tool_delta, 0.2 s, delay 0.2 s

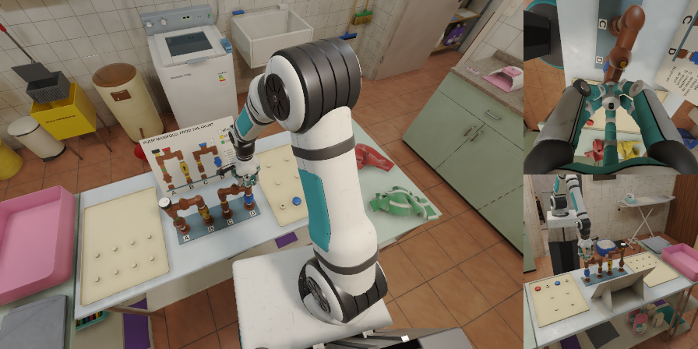R -56 742 490, 0 100 0, 38 0 92, 23, tips 0 -18 147, 17 -6 147, 12 16 147, -12 16 147, -18 -6 146. Base. Camera 978, 0 82 57, 100 0 0

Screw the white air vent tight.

R500501500500501596485t500510495i485506492m490489493r510487492l512504493
